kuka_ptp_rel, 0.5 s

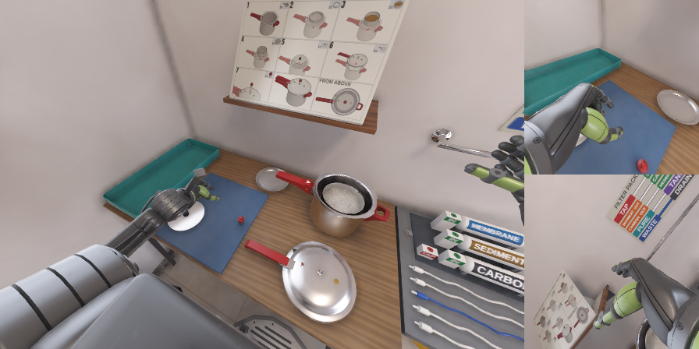R joints 16 27 10 143 32 -54 102, 456 -204 475, 59 79 16, 79 -61 10, 96, tips 15 -12 123, 21 106 124, 4 106 125, -13 107 122, -28 104 102. L joints -25 43 17 135 14 -69 96, 396 384 148, 54 -29 -79, -48 -88 0, 27, tips 15 -17 125, 15 -76 126, 6 -43 74, -10 -40 66, -21 -39 60. Torso joints 452. Base. Head 26 44. Camera 95 37 645, 65 32 -69, 44 -90 0

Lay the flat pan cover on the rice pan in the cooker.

L: PTP_REL {A1 -10.39, A2 -10.29, A3 9.37, A4 -3.95, A5 -9.02, A6 2.97, A7 5.20}
L: GRIP(27.2)
